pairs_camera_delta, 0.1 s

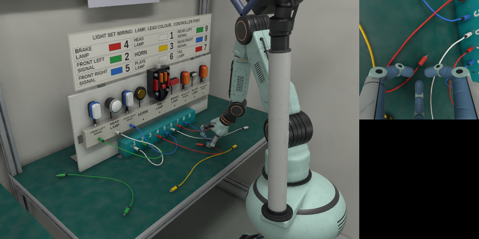R 133 104 1460, -46 64 61, 6 -66 75, 24, tips 0 -20 132, 17 10 132, -17 10 132. Base. Camera 774, 2 -90 -44

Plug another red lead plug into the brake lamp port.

position x=-4 y=+1 z=+2 rotation rx=-0.3 ry=-2.4 rz=-0.8 grip=+1 thumb thumb_x=+0 thumb_y=-1 thumb_z=+0 index index_x=+0 index_y=+0 index_z=+0 middle middle_x=+0 middle_y=+0 middle_z=+0
